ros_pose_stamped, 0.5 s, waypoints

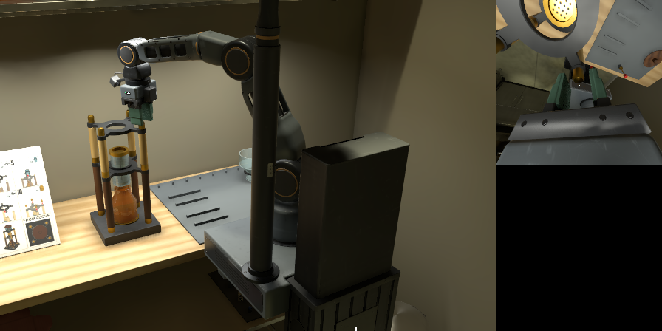R 457 248 373, -3 -2 -100, 53 -85 0, 33. Base. Camera -929 735 880, 78 -47 -41, -51 -86 2
pose: {position: {x: 0.4568, y: 0.2480, z: 0.3733}, orientation: {x: 0.961, y: 0.276, z: -0.016, w: 0.007}}
gripper: {position: 0.0332}
base: {forward: 0.0000, left: 0.0000, turn_left: 0.000}

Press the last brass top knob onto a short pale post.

pose: {position: {x: 0.4576, y: 0.2484, z: 0.3778}, orientation: {x: 0.961, y: 0.276, z: -0.006, w: 0.004}}
gripper: {position: 0.0002}
base: {forward: -0.0001, left: 0.0000, turn_left: 0.000}
